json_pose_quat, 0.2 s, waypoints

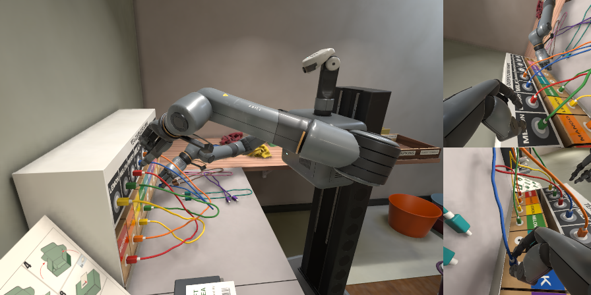R 655 -184 73, 66 -18 -73, 44 88 19, 2, tips 15 33 123, 24 58 125, 6 45 63, -14 43 56. L 694 146 332, 63 -17 -76, 4 98 -18, 12, tips 16 -27 123, 25 -66 125, 6 -43 75, -13 -40 67. Base. Camera 654 765 567, -26 -91 -33, -96 27 1
{"right": {"position": [0.655, -0.184, 0.073], "rotation": [0.369, 0.247, 0.896, 0.003], "gripper": 0.002, "thumb": [0.015, 0.033, 0.123], "index": [0.024, 0.058, 0.125], "middle": [0.006, 0.045, 0.063], "ring": [-0.014, 0.043, 0.056]}, "left": {"position": [0.694, 0.146, 0.332], "rotation": [0.334, -0.009, 0.938, -0.092], "gripper": 0.012, "thumb": [0.016, -0.027, 0.123], "index": [0.025, -0.066, 0.125], "middle": [0.006, -0.043, 0.075], "ring": [-0.013, -0.040, 0.067]}, "base": [0.000, 0.000, 0.000]}

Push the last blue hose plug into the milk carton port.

{"right": {"position": [0.659, -0.185, 0.072], "rotation": [0.370, 0.247, 0.895, 0.003], "gripper": 0.000, "thumb": [0.019, 0.046, 0.119], "index": [0.023, 0.046, 0.120], "ring": [-0.013, 0.043, 0.056]}, "left": {"position": [0.693, 0.146, 0.333], "index": [0.025, -0.067, 0.125]}}
